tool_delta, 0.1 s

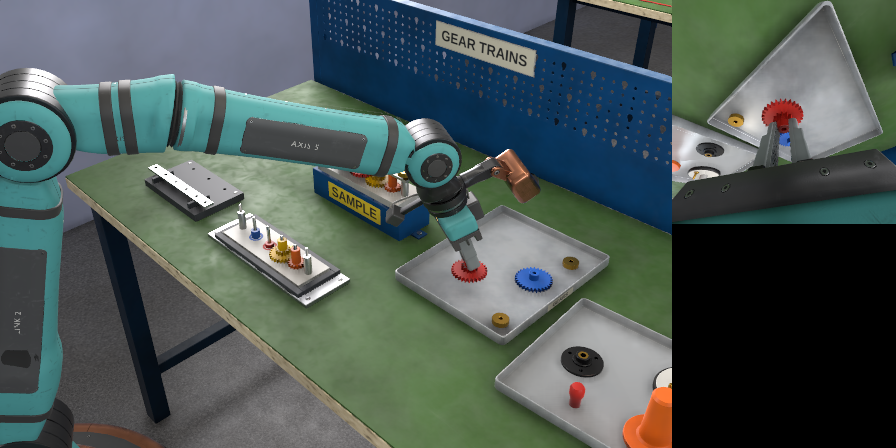R 187 758 997, 34 94 8, -22 0 97, 15. Camera 834, -3 56 83, 100 5 0

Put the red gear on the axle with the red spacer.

R521525448497500491485
